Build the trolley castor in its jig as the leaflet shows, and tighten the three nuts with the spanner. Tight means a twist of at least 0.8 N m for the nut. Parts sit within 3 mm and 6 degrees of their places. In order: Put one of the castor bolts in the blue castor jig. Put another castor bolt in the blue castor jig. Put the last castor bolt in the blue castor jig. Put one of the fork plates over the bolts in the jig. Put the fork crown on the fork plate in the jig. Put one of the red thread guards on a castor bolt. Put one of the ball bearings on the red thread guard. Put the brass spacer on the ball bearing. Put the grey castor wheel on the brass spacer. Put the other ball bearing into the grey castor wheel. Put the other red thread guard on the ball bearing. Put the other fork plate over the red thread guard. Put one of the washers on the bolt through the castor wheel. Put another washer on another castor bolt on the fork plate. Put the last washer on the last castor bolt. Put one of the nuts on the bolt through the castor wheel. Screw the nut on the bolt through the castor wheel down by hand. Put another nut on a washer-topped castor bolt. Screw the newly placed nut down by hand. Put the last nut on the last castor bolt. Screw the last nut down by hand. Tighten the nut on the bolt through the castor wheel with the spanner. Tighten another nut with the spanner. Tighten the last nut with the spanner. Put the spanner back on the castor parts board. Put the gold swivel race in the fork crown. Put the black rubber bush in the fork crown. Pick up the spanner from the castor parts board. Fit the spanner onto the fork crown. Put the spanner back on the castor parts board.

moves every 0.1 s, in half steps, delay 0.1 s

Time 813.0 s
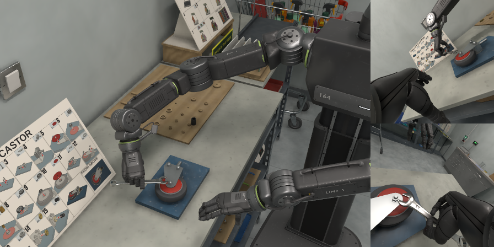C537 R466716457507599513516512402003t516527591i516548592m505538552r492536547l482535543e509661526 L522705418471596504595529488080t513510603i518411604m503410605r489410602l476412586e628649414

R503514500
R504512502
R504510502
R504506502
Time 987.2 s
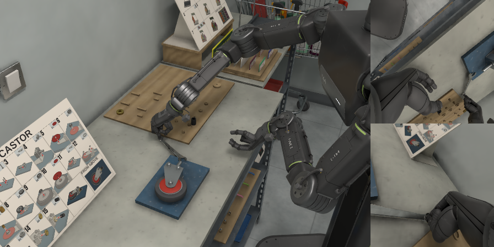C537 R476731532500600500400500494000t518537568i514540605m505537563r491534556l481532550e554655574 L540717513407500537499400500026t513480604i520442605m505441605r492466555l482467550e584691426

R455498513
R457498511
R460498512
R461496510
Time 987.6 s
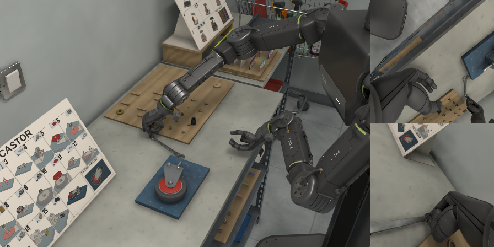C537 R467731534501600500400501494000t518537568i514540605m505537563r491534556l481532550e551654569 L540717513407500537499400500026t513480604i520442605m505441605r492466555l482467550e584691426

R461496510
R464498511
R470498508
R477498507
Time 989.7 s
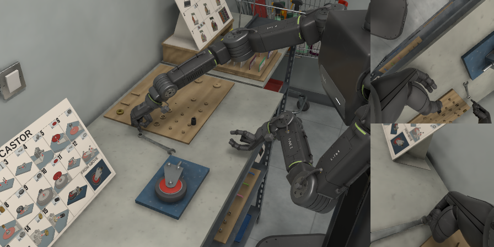C537 R458726536500600500401500487000t518537568i514540605m505537563r491534556l481532550e546652561 L540717513407500537499400499026t513480604i520442605m505441605r492466555l482467550e584691426

R537490451500462500500e504492520
R539494450500462500500
R537496448499462499500
R533496455499466499500
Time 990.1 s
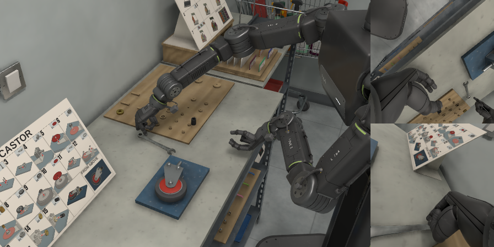C537 R464724528499600501406500465000t518537568i514540605m505537563r491534556l481532550e548651566 L540717513407500537499400499026t513480604i520442605m505441605r492466555l482467550e584691426

R528498462499472499500
R522498470500478500500
R517496474500484500500
R512496484500490500500
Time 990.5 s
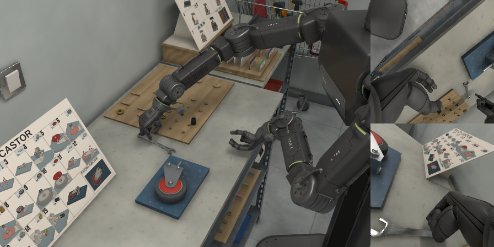C537 R468724521500600500413500450000t518537568i514540605m505537563r491534556l481532550e548651567 L540717513407500537499400500026t513480604i520442605m505441605r492466555l482467550e584691426

hold
hold
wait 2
Rt500500506i499507502
Rt498493524i498523503
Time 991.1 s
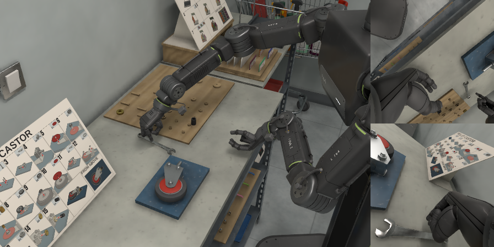C537 R469724520500600500415500448000t518537568i514540605m505537563r491534556l481532550e548651567 L540717513407500537499400500026t513480604i520442605m505441605r492466555l482467550e584691426

Rt496472535i498538501
Rt496457527i500538497l501500500
Rt497462512i500528496
Rt498477500
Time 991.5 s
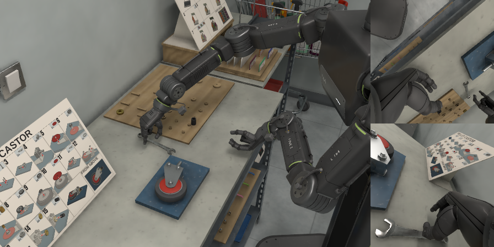C537 R469724520500600500415500448029t514513603i512573608m505537563r491534556l481532550e548651567 L540717513407500537499400500026t513480604i520442605m505441605r492466555l482467550e584691426

Rt499490498
Rt500496499i500503499
hold
hold
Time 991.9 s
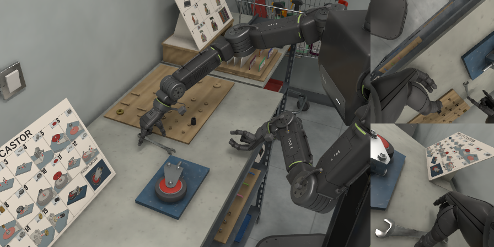C537 R469724520500600500415500448060t513489603i513588604m505537563r491534556l482532550e548651567 L540717513407500537499400500026t513480604i520442605m505441605r492466555l482467550e584691426

hold
R503502500500494500500t500508501i500495502
R505504503500488500500t500511497i500490499
R509508508500482500500t500513492i500489495
R512510511500478500500t500512487i500489488
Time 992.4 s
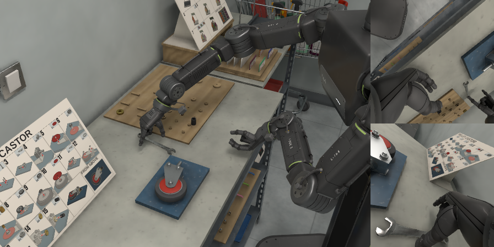C537 R469724520500600500416500445050t513497604i513583605m505537563r491534556l482532550e548652567 L540717513407500537499400499026t513480604i520442605m505441605r492466555l482467550e584691426

R515514511500474500500t500511490i500490488
R513514512499472501500t501511494i501490492
R514514509499472501500t501510497i501490497
R512512511500474500500t501505499i501495500
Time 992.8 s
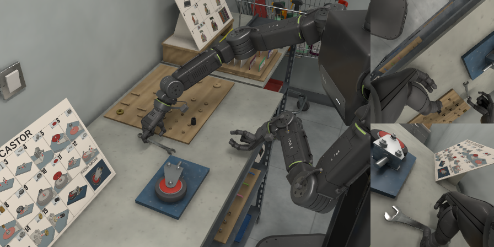C537 R471727523500600500426500433027t513512591i513567592m505537563r491534556l482532550e550654567 L540717513407500537499400500026t513480604i520442605m505441605r492466555l482467550e584691426

R512512508500478500500t500502500i500495500
R511510506500482500500i501496500
R508514503
R504516502t500503500i500498500
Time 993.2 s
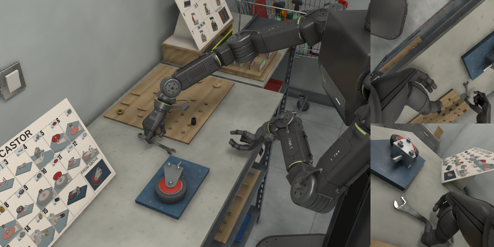C537 R473729524500600499436500423018t514517591i514560592m505537563r491534556l482532550e551657566 L540717513407500537499400500026t513480604i520442605m505441605r492466555l482467550e584691426

R501520499t500501499i500498499
R501522499t501506498i501494498m500500498r500500498l500501498
R504520499t500501500i500499500m501500500r501500500l501500500
R504514499t500504499i500497499m500500499r500500499l501500499
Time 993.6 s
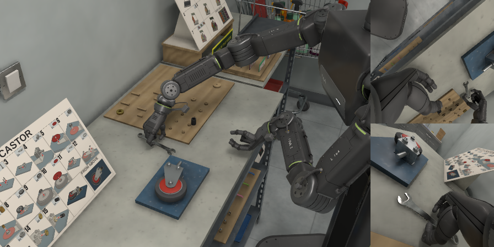C537 R473733525500600499437500422013t514520590i515556591m505537562r491534555l482533550e551659563 L540717513407500537499400500026t513480604i520442605m505441605r492466555l482467550e584691426

R503508497t500499501i499503501m500500501r500500501l500500501
hold
hold
hold
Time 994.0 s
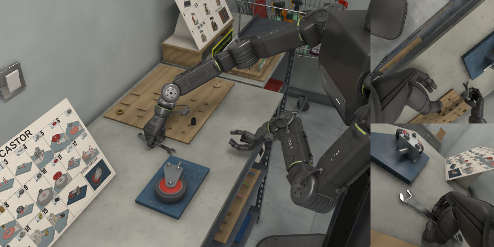C537 R473735525500600499437500422012t514522590i514556591m505536562r492534555l482533550e551660562 L540717513407500537499400500026t513480604i520442605m505441605r492466555l482467550e584691426

hold
Ri500502501
hold
hold
R501500499
Ri499502501
R501502499
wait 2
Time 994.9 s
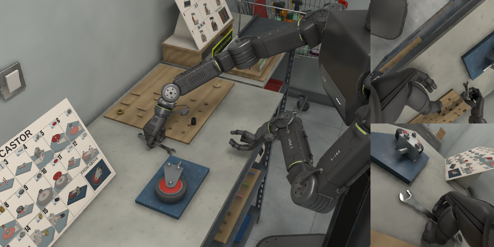C537 R473735525500600499437500422013t514521590i514558591m505536562r492534556l482533550e551660561 L540717513407500537499400499026t513480604i520442605m505441605r492466555l482467550e584691426

Ri499502502
hold
Rt500503500i500499501
Rt500505500i500496501
hold
Ri500495500
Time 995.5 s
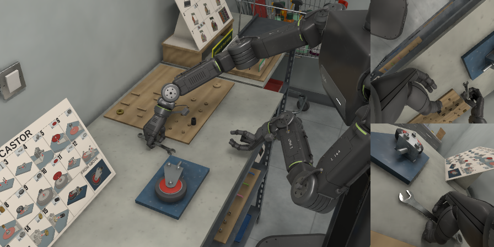C537 R473735525500600499437499422010t514523590i514556591m505536562r492534556l482533550e551660561 L540717513407500537499400499026t513480604i520442605m505441605r492466555l482467550e584691426

Rt500502500i500495500
hold
Rt500502500i500496501
Rt500499500i500501500
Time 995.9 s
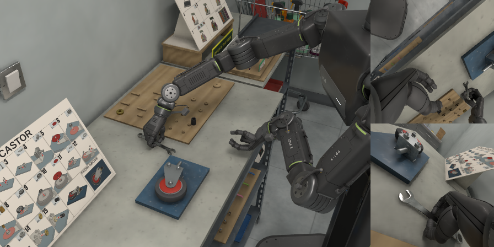C537 R473735525500600499437500422004t514527590i515550591m505536562r492534556l482533550e551660561 L540717513407500537499400499026t513480604i520442605m505441605r492466555l482467550e584691426

Rt500501499i500498499m500500499r500500499l501500499
Rt501504498i501496498m500500497r500500498l501500498
Rt501506498i501494498r500500497
Rt501505498m500500497l500500498
Rt501506498i501494498m500500497r500500498l500500498
Ri501494498r500500498
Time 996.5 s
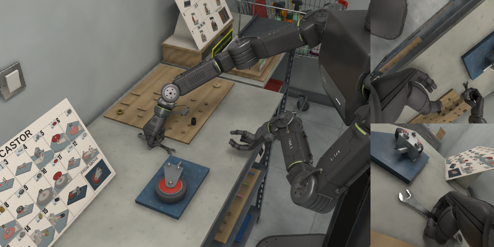C537 R473735525500600499437500422002t515528589i515549590m505537559r492534553l482533548e551660561 L540717513407500537499400499026t513480604i520442605m505441605r492466555l482467550e584691426

Ri501493498m500500497r500500498l501500498
Rt501506498r500500498
R504500499
R504496499t500503499i500497499m500501498r500501498l500501498
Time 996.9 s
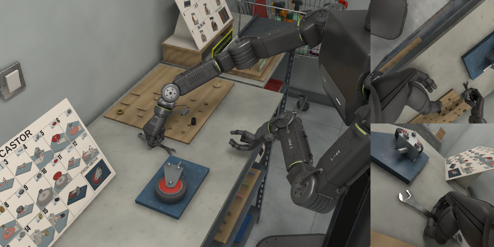C537 R473735525500600499437500422002t515528590i515548591m505537556r492533551l483533546e551660561 L540717513407500537499400499026t513480604i520442605m505441605r492466555l482467550e584691426

R504492499
R503488497m500500501r499501500l500501500
R503482497t501504499i501495498
R501478499
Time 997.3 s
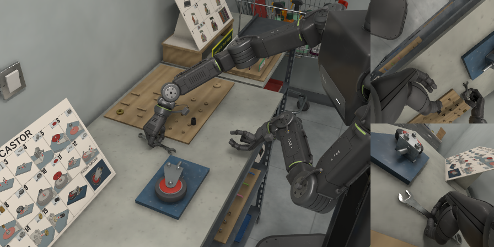C537 R473735525500600500437500422003t514527590i515549592m505537554r492534549l482534544e551660562 L540717513407500537499400500026t513480604i520442605m505441605r492466555l482467550e584691426

R501476499
R501478499t501506498m500500501l500500501
R503482497t501507497i501495498
R504488499t501508497m500500499r500501499l500500499
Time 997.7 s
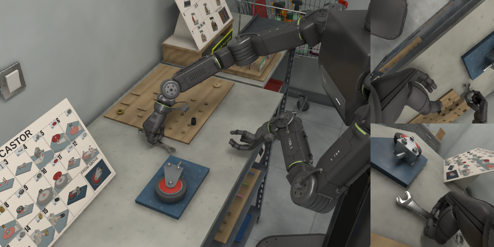C537 R473731525500600500437500422002t515527591i516547591m505537556r491535550l482534545e551658564 L540717513407500537499400500026t513480604i520442605m505441605r492466555l482467550e584691426

Rt501509496i501494498
hold
Rt501510495i501493497m500501498r500501498l500500499
hold
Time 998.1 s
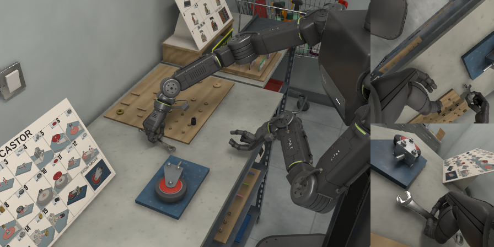C537 R473730525500600500437500422002t515527592i516547591m505537555r491535549l482534544e551658565 L540717513407500537499400500026t513480604i520442605m505441605r492466555l482467550e584691426

R503496497
R506492498501504499500e494488505 L499500499e504504502
R509486498502510496500 L494500500e510506502
R512480495500518494500 L490498501e512506505
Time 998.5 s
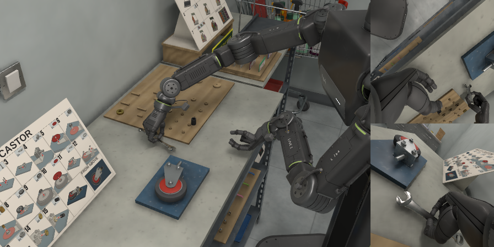C537 R473730525500600500437500422002t515527592i516546591m505538553r491536547l481534543e551657566 L540717513407500537499400500026t513480604i520442605m505441605r492466555l482467550e584691426

R516476494500522494500 L487498501e512506505
R520474493500526494500 L487498501500498500500e504502504
R523474493501528492500 L486498499e497500505
R523474490501530492500 L484498500
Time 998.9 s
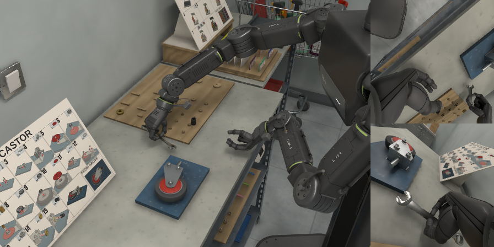C537 R475726524504600500428503431002t515527592i516546591m505538553r491536547l481534543e551653571 L538717514407501537499400500026t513480604i520442605m505441605r492466555l482467550e586692427

R526474487501532489500 L482498500
R529474488501534489500 L480498502501498501500
R531474486501536489500 L480498502
R533478486502538487500 L480498502500498500500
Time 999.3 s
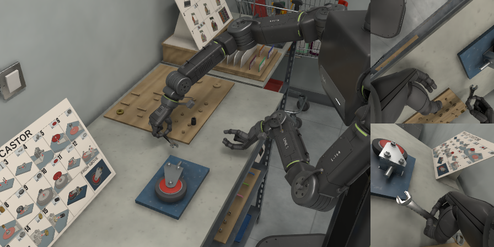C537 R479722523510600499416508446002t515527592i516546591m505538553r491536547l481534543e551648575 L534716514407500536499400499026t513480604i520442605m505441605r492466555l482467550e584692428

R536480484501538486500t501510494i501495498m500500499l500501499 L480498502
R539482481501540486500 L479498503500498500500
R541484480502540487500 L479500503
R542486479501540489500 L479500503500498500500
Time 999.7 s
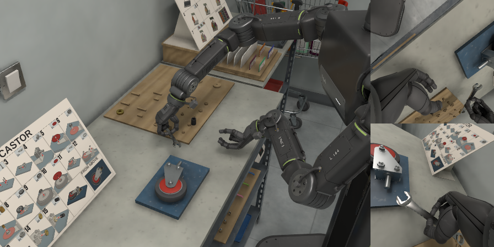C537 R486719520517599497407515467002t515527592i517546591m505538553r491536547l481535543e552646577 L530716515406500535499400500026t513480604i520442605m505441605r492466555l482467550e583691430

R542488479501540489500 L480500502
R544490477501538489500 L480498502500498500500
R547492477502538487500e496502493 L479498500
R547496477502536487500e495500491 L479498500
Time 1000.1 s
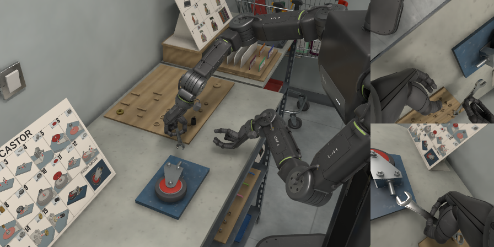C537 R493717517522597493403522491002t515527592i517546591m505538552r491536547l481535543e553646578 L526717515406500534499400500026t513480604i520442605m505441605r492466555l482467550e581690431

R547500477501534489500 L480498502
R542502479501532489500t501511493i500495498 L482500500500498500500
R540502478502530490500 L482500500
R537502481502528490500 L484500500
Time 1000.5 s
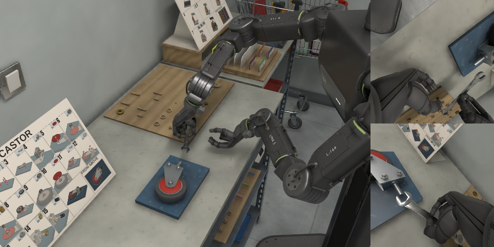C537 R501717513527596488405528512002t515527592i516546591m505538552r491536547l481535543e552647577 L522717516406500533500400500026t513480604i520442605m505441605r492466555l482467550e579689432

R535502482501524492500 L487500501
R531502483502522493500e494502490 L490500501
R526502485500518494500e491496490 L492500499
R518502490
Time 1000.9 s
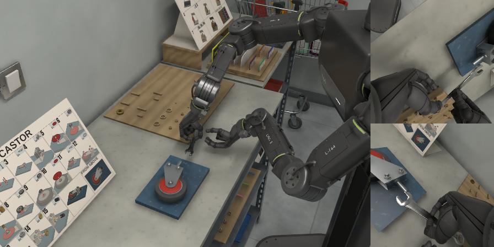C537 R507717510529594484410533527002t515528592i516547591m505538552r491536547l481535543e552648575 L519717516405500533500400500026t513480604i520442605m505441605r492466555l482467550e578688433

L499498499
hold
hold
hold
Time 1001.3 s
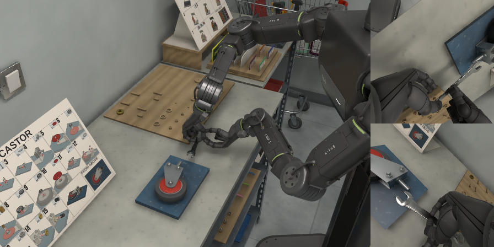C537 R509718509530594482411534531002t515528592i516547591m505538552r491536547l481535543e551648574 L518717516406500533500400500026t513480604i520442605m505441605r492466555l482467550e578688434

L497498500500498500500
L489500502
L483500505500498500500
L480500504500498500500
L481500506500496500500
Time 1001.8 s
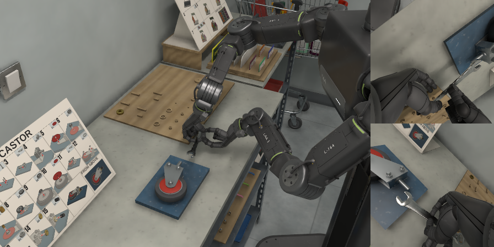C537 R509718509530594482411534531002t515528592i516547591m505538552r491536547l481535543e551648574 L516717517405500532500400500026t513480604i520442605m505441605r492466555l482467550e577688435

L484500506
hold
hold
hold
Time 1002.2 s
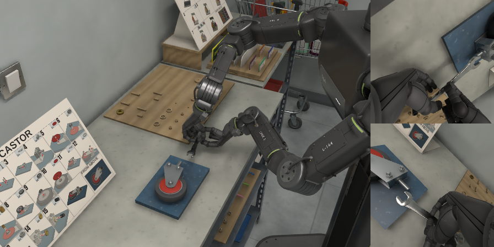C537 R509718509530594482411534531002t515528592i516547591m505538552r491536547l481535543e551648574 L513717518405500530500400500026t513480604i520442605m505441605r492466555l482467550e576687437

L501498499
hold
Lt500497500i500502500m500503500
Lt500495500i500504500m500505500
Lt500495500i500504500m500505500
Lt500496500i500504500m500505500
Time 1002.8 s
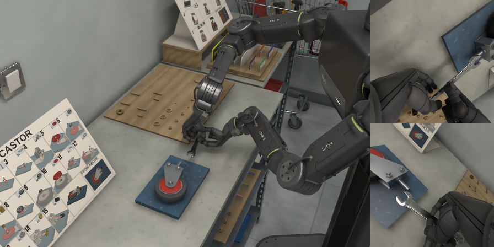C537 R509718509530594482411534531002t515528592i516547591m505538552r491536547l481535543e551648574 L513717518405500530499400500021t513478604i520444605m505444605r492466555l482467550e576687438

Lt500496500i500504500m500505500
Lt500496500i500504500m500505500
Rt502511493i500495499 Lt500496500i500505500m500505500
Lt500496500i500505500m500505500
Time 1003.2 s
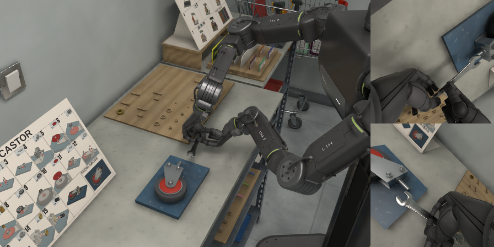C537 R509718509530594482411534531002t515528592i516547591m505538552r491536547l481535543e551648574 L513717518405500530499400500010t513472604i520449605m505450605r492466555l482467550e576687438

Lt499496500i500505500m500505500
Lt499496500i500505500m500505500
Lt499500500i500505500m500501500
Lt501490496i499503498m500504497l500500499
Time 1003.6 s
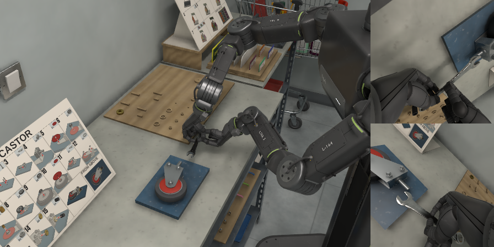C537 R509718509530594482411534531002t515528591i515548593m505538552r491536547l481535543e551648574 L513717518405500530499400500002t513470605i520454606m505455606r492466555l482467550e576687438

Lt502480492i498507496m499508495r500500498l501500498
Lt503474487i497510494m499511493
Lt503476488r500500497l501500498
Lt503476489m499512494l501500498
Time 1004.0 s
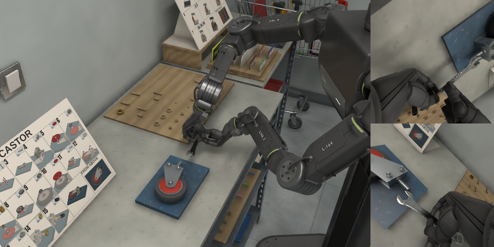C537 R509718509530594482411534531002t515528591i515548593m505538552r491536547l481535543e551648574 L513717518405500530499400500000t513468604i519456605m506456605r492466554l482467549e576687438

Lt502482493i499508497m498509496l500500499
Lt501494498i500503499m500503499r500500501
Lt501500500i500499500m503499500l500500501
Lt500501500i500499500m501498500
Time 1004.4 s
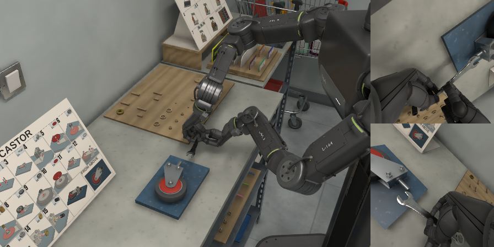C537 R509718509530594482411534531002t515528591i515548593m505538552r491536547l481535543e551648574 L513717518405501530499400500000t512468604i519455605m505456605r492467552l482467547e576687438

Lt500501500i500498500
Lt500502500i500498500m501498500
Ri501493496 Lt500503500i500496500m501497500
hold
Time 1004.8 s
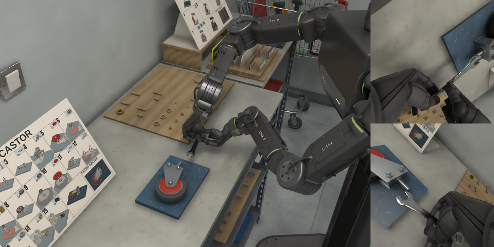C537 R509718509530594482411534531002t515528591i515548593m505538552r491536547l481535543e551648574 L513717518405500530499400500004t513470604i519453605m506453605r492467553l482467548e576687438

Lm500496500l500500501
Li500498500m499497500r500500501
Lr500500502l500500501
Li501498500m499499500l500500501
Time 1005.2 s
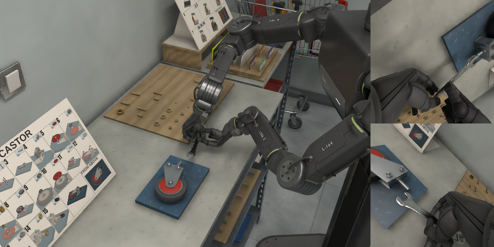C537 R509718509530594482411534531002t515528591i515548593m505538552r491536547l481535543e551648574 L513717518405500530499400500011t512473604i519450605m507449605r492467554l482467549e576687438

Ll500500501
Lt500501500
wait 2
L499498499
L497498500t500497500i500502500m500503500
L497498500t500495500i500504500m500505500
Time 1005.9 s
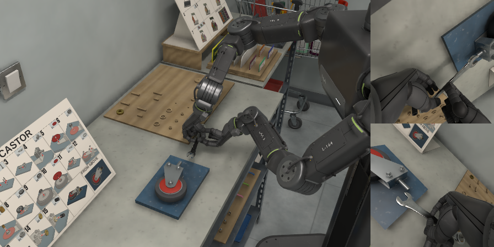C537 R509718509530594482411534531002t515528591i515548593m505538552r491536547l481535543e551648574 L513717518405500530499400500013t512474604i520448605m506448605r492467555l482467550e576687438

Lt500495500m500506500
Lt500495500i500504500m500506500
L501498499t500495500i500504500m500506500
Lt500500499i500504500m500501499
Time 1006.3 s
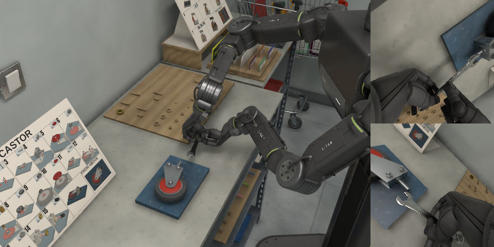C537 R509718509530594482411534531002t515528591i515548593m505538552r491536547l481535543e551648574 L512717518405500530499400500003t513469605i520453605m506454606r492467555l482467550e576686438

Lt500500499i500505500
Lt501492498i499501499m499505498
Lt502482494i498505497m499510496r500499498l500499499
Lt503474489i497509495m498513494r500500497l501500498
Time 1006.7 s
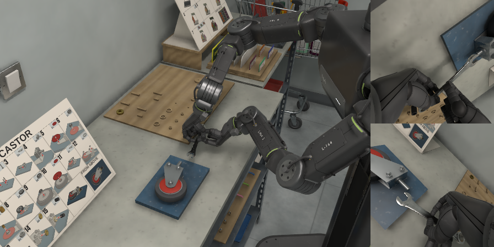C537 R509718509530594482411534531002t515528591i515548592m505538552r491536547l481535543e551648574 L512717518405500530499400500001t513469605i520455605m506456605r492467555l482467550e576686438

Lt503473487i498510495m498514492l501500498
Lr500500498l501500498
Rt501507496i501495498 Li498509496r500500498l500500498
Rt500503499i500498500 Lt503474488r500500498l500500498
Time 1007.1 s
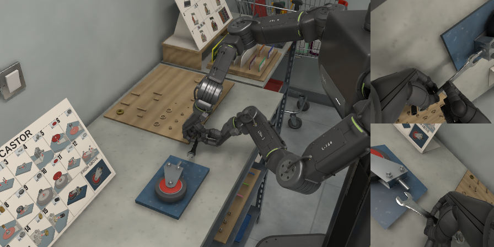C537 R509718509530594482411534531002t515528591i515548592m505538552r491536547l481535543e551648574 L512717518405500530499400500000t513467605i520456604m506456606r492466552l483467547e576686438

Rt500499500i500501500 Lr500500498l500500498
Rt500499500
Rt500497500i500502500 Lr500499498l500499498
Rt500494500i499507500m500499503r500500501l500500501 Li497512495
